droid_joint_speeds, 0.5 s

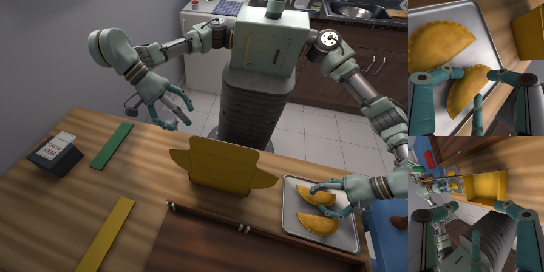R joints 84 42 -47 81 -111 121 -47, 547 -188 245, 3 67 -74, -60 -58 -55, 74, tips 0 -45 147, 39 22 147, -39 22 147. L joints 59 47 -44 75 -114 108 -100, 561 272 28, 4 -64 -77, 5 -77 64, 51, tips 0 30 139, 32 -14 137, -32 -14 138. Torso joints 266. Base. Camera 876 -20 630, -59 -18 -79, -29 96 0

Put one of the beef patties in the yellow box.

[0.00, 0.00, 0.00, 0.00, 0.00, 0.00, 0.00, 0.48, 0.000, 0.000, 0.000, 0.000, 0.000, 0.000, 0.000, 0.000, 0.000, 0.12, -0.02, 0.03, 0.06, -0.06, 0.14, 0.08, 0.74, 0.000, 0.000, 0.000, 0.000, 0.000, 0.000, 0.000, 0.000, 0.000, -0.001, 0.000, 0.000, 0.000]
